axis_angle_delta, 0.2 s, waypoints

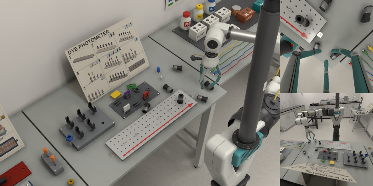R 454 -362 71, -1 0 -100, 20 -98 0, 42, tips 0 -27 200, 24 13 199, -24 13 199. Base. Camera -278 705 1406, 51 -43 -75, -65 -76 0

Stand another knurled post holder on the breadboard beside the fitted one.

position: -0.6 -2.1 -0.3; rotation: 0.01 0.00 1.00 33.0; gripper: 4.2; thumb: 0.0 0.0 0.0; index: 0.0 -0.1 0.0; middle: 0.0 0.0 0.0
